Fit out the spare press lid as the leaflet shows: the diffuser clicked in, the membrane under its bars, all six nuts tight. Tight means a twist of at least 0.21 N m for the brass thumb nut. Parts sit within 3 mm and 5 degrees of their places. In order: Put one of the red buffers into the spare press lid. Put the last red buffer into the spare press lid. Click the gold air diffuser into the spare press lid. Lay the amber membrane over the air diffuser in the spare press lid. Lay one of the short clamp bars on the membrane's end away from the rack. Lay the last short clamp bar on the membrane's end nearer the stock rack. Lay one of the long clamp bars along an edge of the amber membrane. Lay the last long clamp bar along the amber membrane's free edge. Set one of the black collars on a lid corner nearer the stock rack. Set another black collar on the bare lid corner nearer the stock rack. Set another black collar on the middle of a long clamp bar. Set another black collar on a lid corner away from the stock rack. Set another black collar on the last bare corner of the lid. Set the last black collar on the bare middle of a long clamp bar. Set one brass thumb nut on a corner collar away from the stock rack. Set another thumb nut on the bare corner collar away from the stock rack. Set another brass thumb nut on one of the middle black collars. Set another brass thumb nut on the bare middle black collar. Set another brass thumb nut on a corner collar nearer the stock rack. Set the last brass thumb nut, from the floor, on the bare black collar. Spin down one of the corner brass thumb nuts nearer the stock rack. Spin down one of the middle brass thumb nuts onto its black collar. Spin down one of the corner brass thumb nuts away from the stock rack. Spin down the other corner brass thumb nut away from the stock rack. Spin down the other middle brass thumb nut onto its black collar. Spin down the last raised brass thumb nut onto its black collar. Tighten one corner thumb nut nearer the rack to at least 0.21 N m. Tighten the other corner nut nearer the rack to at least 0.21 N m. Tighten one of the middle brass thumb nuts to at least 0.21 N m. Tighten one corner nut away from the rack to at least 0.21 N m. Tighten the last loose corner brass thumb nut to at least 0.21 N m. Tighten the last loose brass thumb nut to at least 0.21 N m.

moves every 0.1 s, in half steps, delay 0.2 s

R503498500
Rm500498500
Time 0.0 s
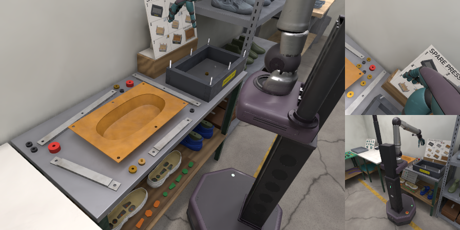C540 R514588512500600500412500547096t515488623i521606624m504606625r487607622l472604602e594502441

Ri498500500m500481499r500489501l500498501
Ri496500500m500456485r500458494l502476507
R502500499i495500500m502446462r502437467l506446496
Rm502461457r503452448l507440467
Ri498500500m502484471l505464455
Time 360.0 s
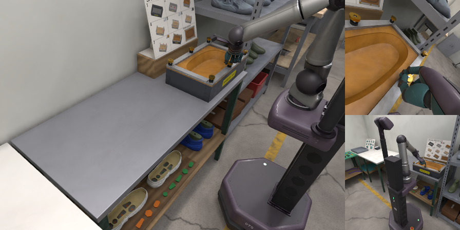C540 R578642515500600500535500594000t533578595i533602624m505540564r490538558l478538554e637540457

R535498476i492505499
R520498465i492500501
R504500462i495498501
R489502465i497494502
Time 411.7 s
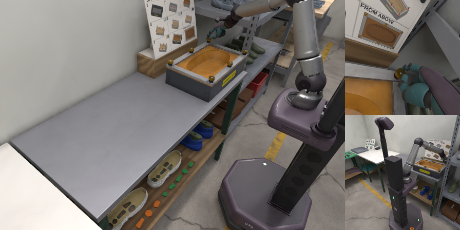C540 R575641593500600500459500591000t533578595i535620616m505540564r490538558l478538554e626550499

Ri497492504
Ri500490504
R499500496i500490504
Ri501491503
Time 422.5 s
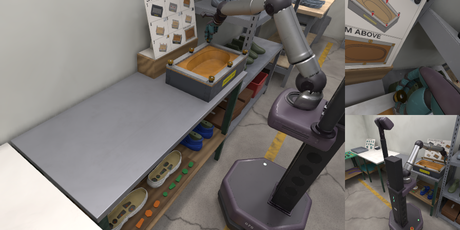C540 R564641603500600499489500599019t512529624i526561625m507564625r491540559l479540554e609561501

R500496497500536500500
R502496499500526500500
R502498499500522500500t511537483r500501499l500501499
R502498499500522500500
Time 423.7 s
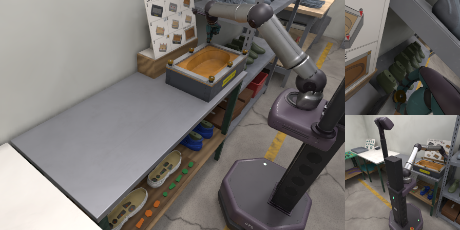C540 R564641603500600501543499591020t512528624i523563626m509564625r490543556l478542551e594573498

R496498498498548501500
R496498498498558501500t515538482i498479491m495478489
R496498498500560500500
R499498498500544500500
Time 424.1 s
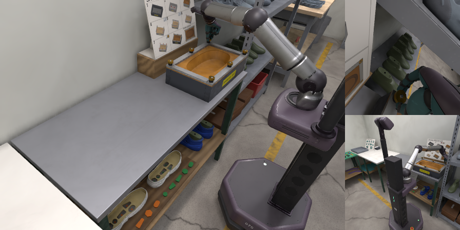C540 R564641603500600500562500579020t510529624i522562625m509564625r490543556l478542551e591578501

Rt517538482i498478491m505485492
Ri497476490m505489494
hold
Rt515536483i492476489m501486493
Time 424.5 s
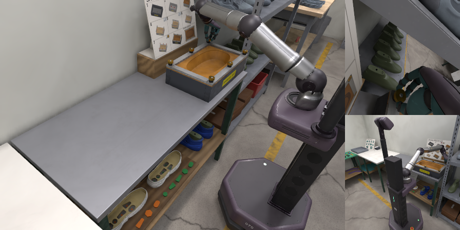C540 R564641603501600500578499562016t511530623i526563626m503559623r490543556l478542551e589586507

Rt512527490i493480492m501489495
Rt505510498i500492498m501496499
R494496502t500499500i506498500m500501500
R493494504t500498500i503502500m500503500
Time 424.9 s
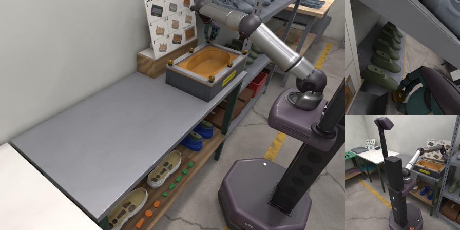C540 R564641603501600500579499562017t512530624i524565626m503559624r490543556l478542551e589587507

Rt501496499i502504499m500504499
R498494504t503489500i500511499m502512500r500498503l500498504
Rt503492501i497509500m502512500r500497504l500499503
Ri496505500m502511500r500498506l501498505
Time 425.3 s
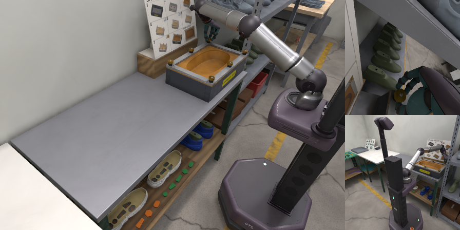C540 R563640603501600500579499561026t512526623i528568625m503567625r490543556l478542551e589587508

Ri497500500m502502501l501500503
Rt501501500m502497501l500500503
R502498499r500500502l500500502
Rm500498500r500500502
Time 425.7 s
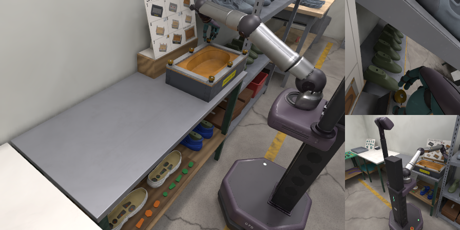C540 R563640603500600500579500562042t514519624i524575625m506577625r490540563l479540556e589587508

Rr500500502l500500501
R506500500r500500502l500500501
R508500501500494500500
R508498501500460500500
R506498498500424500500l501499501
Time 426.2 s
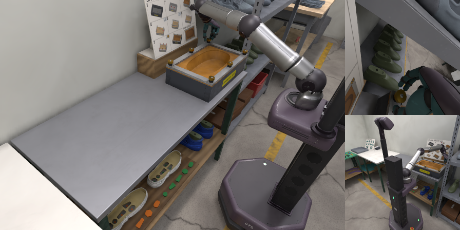C540 R563640603500600500579500562039t515520624i524574625m506574625r490540565l478540558e589587508

R503496495501398502500
R503498495501388502500
R503498497501384502500
R503500497500382500500
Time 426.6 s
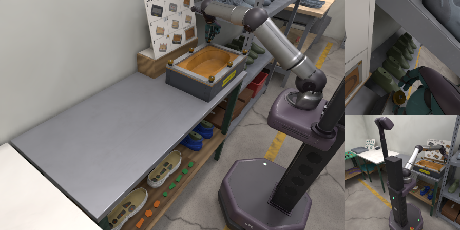C540 R564640603500600499551500586039t515520624i524574625m506574625r490540566l479539560e592575500

R503498497501384502500
R502496499501390502500
R503492500503424503500
R501492502503460503500
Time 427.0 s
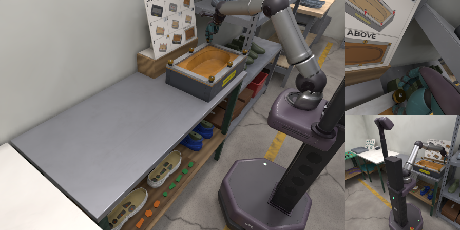C540 R564641603501600498483502599039t515520624i524574625m506574625r490540566l479539560e609561501

hold
hold
hold
R500500500
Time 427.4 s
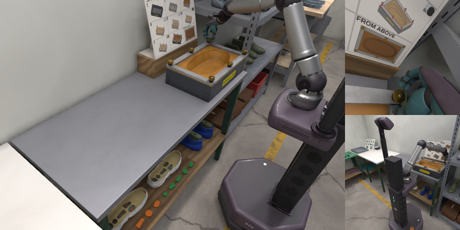C540 R564640603500600500451500587039t515520624i524574625m506574625r490540566l479539560e621558508

R498502501t500504500i500495500m500495500
R498502501500502500500
R500500500500506500500t500504500i500495500m500495500
R502498499500508500500t500504500i500495500m500495500
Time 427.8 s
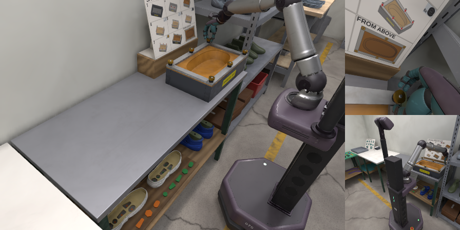C540 R564640603500600500451500587034t515522624i524572625m506571626r490540566l479539560e621558508

R502498499500508500500t500504500i500495500m500495500
R502498499500506500500t500499500i500495500m500494500
R502498499501506502500i500495500m500494500
R502498499501508502500i499494500m500500499
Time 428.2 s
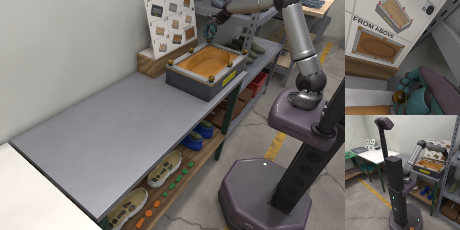C540 R564640603500600500455500589025t515525624i524565625m506565626r490540566l479539560e619558507

R503500497500510500500t501510499i499496499m500496498
R503500497499526498500t503525493i498490496m499489495r500500497l500500498
R502500499499544498500t504537485i497483492m499482491
R502500499500558500500i497482492m499482491r500500497l501500497
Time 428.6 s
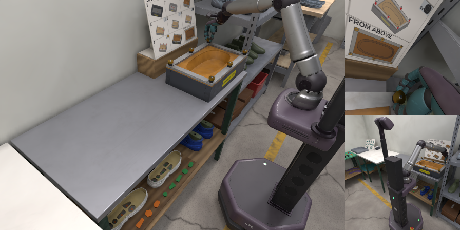C540 R564640603500600500460500592022t515526624i524563626m506564625r490540566l479539560e618558506

R500498500502562499500t507537483i496481492m500481490r500500497
R503498500502562499500m500481491r500500497l501501497
R503498500502562499500t511536484r500500497
R500498500500562500500t513537484r500500497l500500498
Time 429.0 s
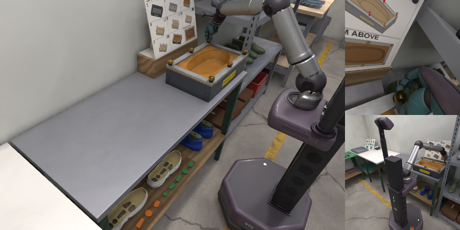C540 R563641603500600500492500600019t509528623i525561625m508563625r490540562l479539556e607561501

R500498500500564500500t515536484r500501497l500500498
R502498499500564500500t517536484m497480490l500500498
R500498497500562500500t519536483l500501498
R499498498500548500500t521537483m495480490r499501499
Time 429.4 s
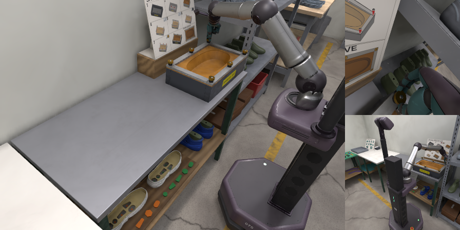C540 R564641604500600500530500595017t505529623i524560624m509563625r491540558l479540553e597569498

R497498497500536500500t522537483m494479489r499501499l500501499
R499498498500526500500
R497496500500522500500t524536483i496481492m503487494r500501499l500501499
R497496500498522501500m505491496
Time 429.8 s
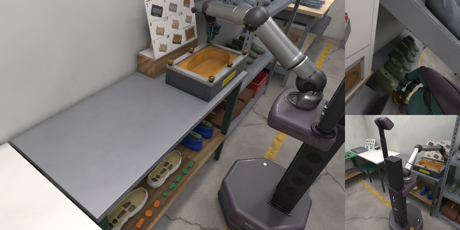C540 R564641603500600500555499583013t504531622i524561625m501557623r490541557l478541551e591576500

R497498500498520501500
R494498502500514503500t524536482i496478490m501487493r500501499
Rt512534485i497481493m500487493
hold
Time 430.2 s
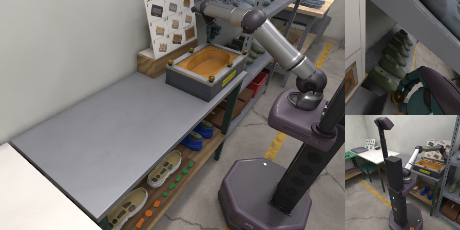C540 R565641603501600500565499576014t507531622i524562625m506558623r490542556l478542551e590580502

hold
hold
R490496503500516503500
R490496503500534503500
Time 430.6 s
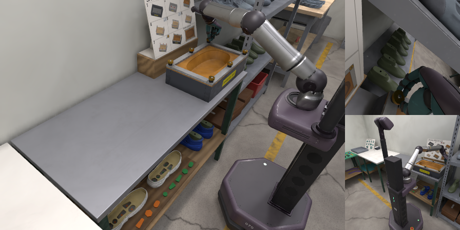C540 R565641603501600500567499574010t503534621i523561625m506557623r490543555l478542551e590581503

R490496503500546503500t517530487m499487493
R490496503500546503500t516530487i498483493m499488494
R488496502500532503500
hold
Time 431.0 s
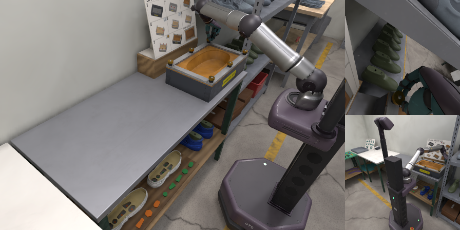C540 R565641603501600500581499558008t500536620i523560625m507558623r490543555l478542551e589586507

hold
hold
hold
Rt517521491i497488494m498488494r500500501l500500501
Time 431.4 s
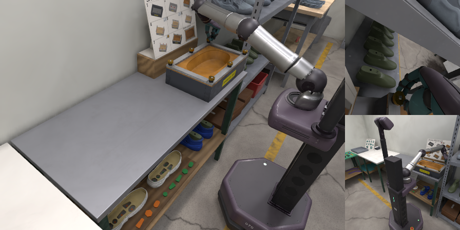C540 R565641603501600501587499549004t498540619i524559624m507559623r490543555l478542551e590592513

R491494502t513506499i499498498m499499498r500498503l501498502
Rt514487505i500510501m500511501r500498506l501498505
R491492502t514481506i500513501m500514502r500498508l501498507
R494492502t516480505i500513501m500513502l500499506
Rt512488502i500506501r500500504
